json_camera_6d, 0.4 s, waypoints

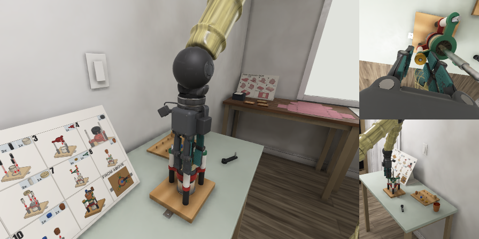R 22 108 429, -3 94 35, 65 -25 72, 35. Base. Camera 423, 3 -94 -35
{"arm": {"position": [0.022, 0.108, 0.429], "rotation": [-0.758, -0.246, 0.604, 0.651, -0.248, 0.717], "gripper": 0.035}, "base": [0.000, 0.000, 0.000]}

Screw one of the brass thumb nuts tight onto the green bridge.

{"arm": {"position": [0.022, 0.108, 0.432], "rotation": [-0.999, -0.010, -0.046, -0.039, -0.352, 0.935], "gripper": 0.040}, "base": [0.000, 0.000, 0.000]}
